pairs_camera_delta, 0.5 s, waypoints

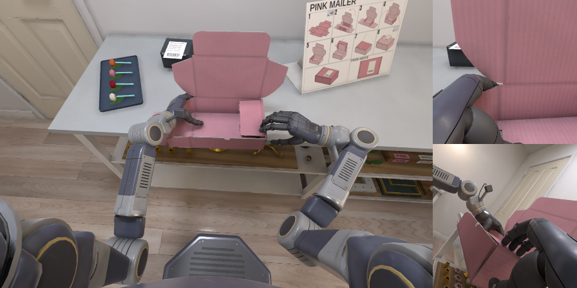R 166 -25 614, -72 15 68, -62 -58 -53, 53, tips 15 16 124, 21 85 125, 4 84 125, -12 81 121, -28 78 109. L -65 -115 706, 63 10 77, 18 94 -28, 71, tips 16 -4 124, 21 -91 126, 4 -89 125, -12 -90 122, -27 -91 108. Base. Camera 564, 0 -53 -85

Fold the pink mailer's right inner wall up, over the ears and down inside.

R: position x=-7 y=-7 z=+4 rotation rx=+0.1 ry=-10.6 rz=-11.9 grip=-12 thumb thumb_x=+0 thumb_y=+8 thumb_z=-1 index index_x=+0 index_y=-7 index_z=+0 middle middle_x=+0 middle_y=-4 middle_z=+0 ring ring_x=+0 ring_y=+0 ring_z=+0 little little_x=+0 little_y=+0 little_z=+0 | L: position x=+1 y=+2 z=+2 rotation rx=+0.0 ry=-0.1 rz=+0.2 grip=+1 thumb thumb_x=-4 thumb_y=+2 thumb_z=-1 index index_x=-1 index_y=+2 index_z=+0 middle middle_x=+0 middle_y=+0 middle_z=+0 ring ring_x=+0 ring_y=+0 ring_z=+0 little little_x=+0 little_y=-1 little_z=+0 | base forward=+0 left=+0 turn_left=+0.0
